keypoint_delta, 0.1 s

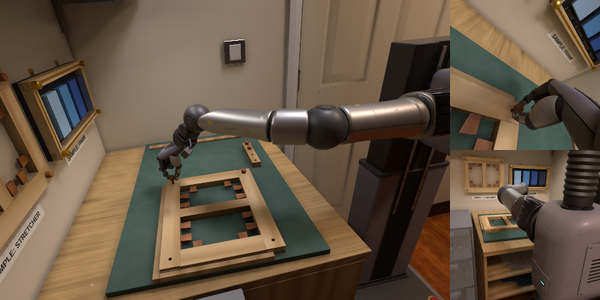R -182 388 598, 0 100 0, -96 0 27, 3, tips 13 29 104, 13 52 105, 6 37 56, -8 35 50. Base. Camera 449, -4 46 88, 100 8 0

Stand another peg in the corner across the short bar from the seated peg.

R500501500495499502504499499t500503499i500497499m500500500r500500499 B500500500
